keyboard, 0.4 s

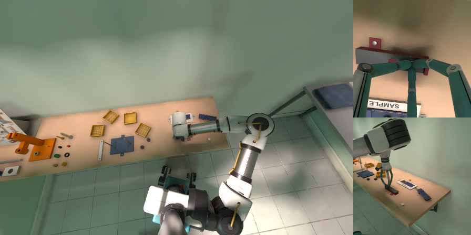R 11 919 287, 0 100 0, -98 0 22, 2, tips 0 -8 199, 6 3 200, -6 3 200. Base. Camera 954, 0 90 43, 100 0 0

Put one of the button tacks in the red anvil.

> z14 thumb 0 -6 0 index 6 3 0 middle -6 3 0
